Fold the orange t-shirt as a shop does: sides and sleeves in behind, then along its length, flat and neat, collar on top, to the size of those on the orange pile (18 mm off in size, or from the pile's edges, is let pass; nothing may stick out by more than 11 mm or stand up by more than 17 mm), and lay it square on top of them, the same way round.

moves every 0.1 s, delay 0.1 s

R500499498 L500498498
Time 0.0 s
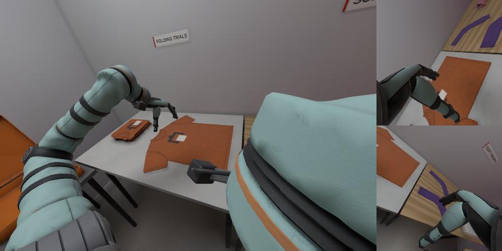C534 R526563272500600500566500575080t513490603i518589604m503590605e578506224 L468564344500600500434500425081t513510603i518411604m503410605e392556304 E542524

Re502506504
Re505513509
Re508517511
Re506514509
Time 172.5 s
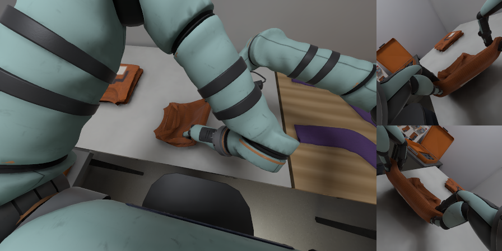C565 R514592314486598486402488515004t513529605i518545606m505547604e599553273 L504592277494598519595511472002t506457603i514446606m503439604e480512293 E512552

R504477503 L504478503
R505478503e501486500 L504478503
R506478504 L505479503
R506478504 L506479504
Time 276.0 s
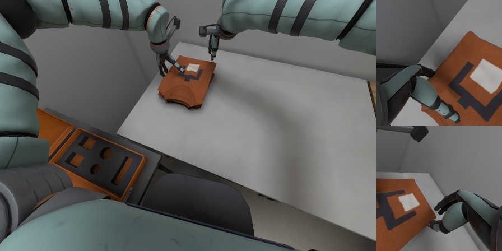C565 R519582357490600500497500600024t513521604i518558605m503558605e578528282 L481598350556579475572439467081t513511603i518411604m504410605e423521304 E512552

R507498490501498500500t500484500i500515500m500515500 L493498502
R510498486501497499500t500482500i500517500m500517500 L490498503
R512498483501497499500t500482500i500518500m500518500 L488498503
R514498480501496499500i500511500m500513500 L487497503
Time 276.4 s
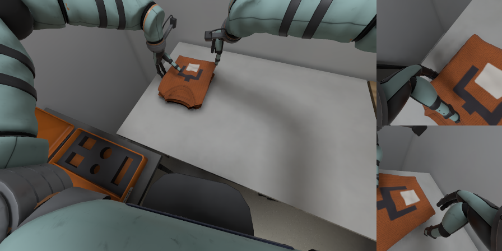C565 R522582353491600501494498600059t512504605i518576606m503576606e583527280 L477598351556579474572439467081t513511603i518411604m504410605e421521303 E512552

R515498478501496499500t500492499i500506499 L489494503
R516497479501496499500 L492489502
R516497479501495498500 L496484500
R516498478501495498500 L499479497
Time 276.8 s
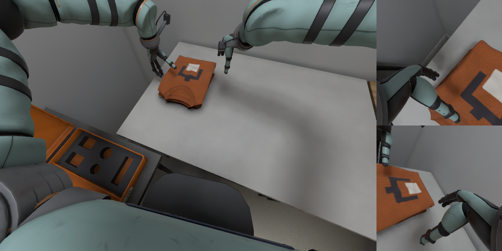C565 R529581344492600503488496599079t512493604i518585605m503585606e593525275 L473595353556579475572439467081t513511603i518411604m504410605e419520302 E512552

R516498478501496499500 L502477495
R516498479501496499500 L506477494
R516498479501495498500 L509480493
R515498479501496498500e516496485 L511483492
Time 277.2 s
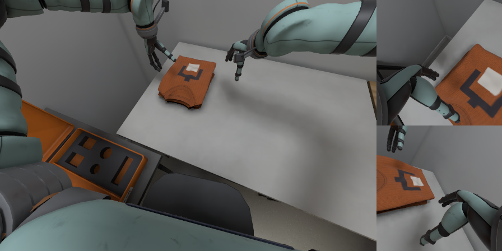C565 R536581335494600505481494598080t512493604i518585605m503586606e602524268 L474585351556579475572439467081t513511603i518411604m504410605e418516301 E512552

R515498479501496499500e515495484 L511487492
R515498479501495499500e516498483 L509491494
R514499480501496498500e515501484 L507493496e508496501
R513499482501497498500 L504496497
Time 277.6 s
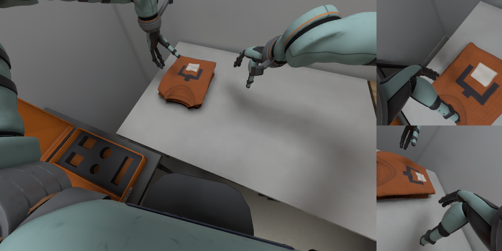C565 R543580326496600507474492596080t512493604i518585605m503586606e610522260 L478581349556579475572439467081t513511603i518411604m504410605e419513300 E512552

R511497486500497499500
R507498489500498499500 L500499499
R504499493
R501499497500499500500
